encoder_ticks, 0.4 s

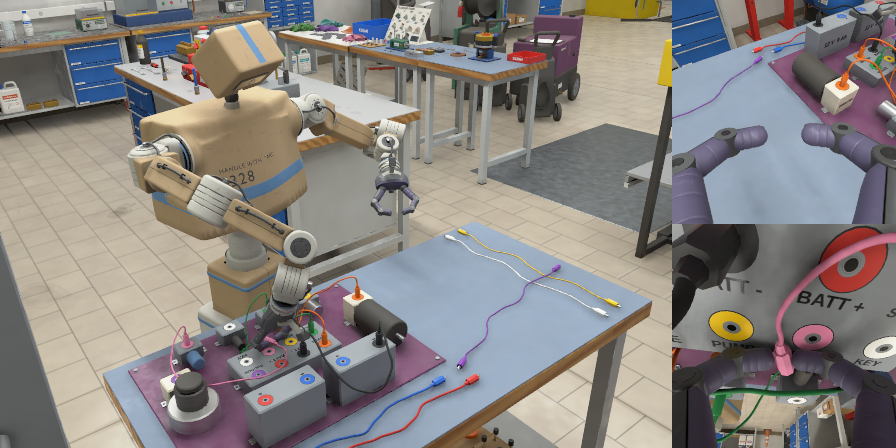R joints 95 13 -132 54 -77 45 -138, 389 -278 40, -42 5 -91, -11 -99 0, 12, tips 0 -15 130, 0 13 130. L joints 25 53 -15 133 -59 -19 173, 425 185 198, 60 -63 -49, -72 -69 0, 26, tips 0 22 130, 0 -21 130. Torso joints 495. Base. Camera 1268 -1039 906, -59 68 -44, 77 64 -4
3124,2195,546,2659,1176,2555,476,12,0,-15,130,0,13,130,2338,2652,1874,3557,1380,1828,4014,26,0,22,130,0,-21,130,495,0,0,2048

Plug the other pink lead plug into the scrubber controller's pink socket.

3123,2197,548,2661,1177,2553,478,0,0,5,115,0,-18,105,2338,2652,1874,3557,1380,1828,4014,26,0,22,130,0,-21,130,495,0,0,2048
